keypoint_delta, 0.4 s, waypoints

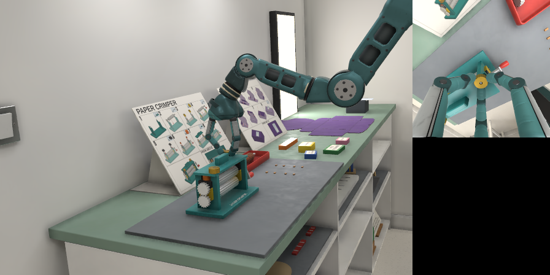R 44 281 1223, 0 100 -1, 100 0 -8, 23, tips 0 -21 152, 17 10 152, -16 10 152. Base. Camera 1277, -1 19 98, 100 7 0

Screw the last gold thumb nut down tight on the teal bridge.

R499500500506500470498500532t500498500i501501500m498501500
